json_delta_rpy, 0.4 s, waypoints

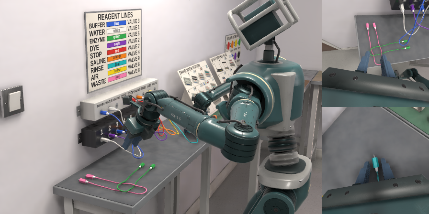R 453 -314 866, 44 -32 -84, -60 -80 0, 31. L 369 397 1039, 55 -20 -81, -33 -94 1, 30. Base. Camera -285 1499 1516, 43 -86 -26, -90 -45 1

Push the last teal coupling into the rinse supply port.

{"right": {"position": {"x": -0.2, "y": 0.3, "z": 0.0}, "grip": 0.02}, "left": {"position": {"x": 0.0, "y": 0.1, "z": 0.0}}}
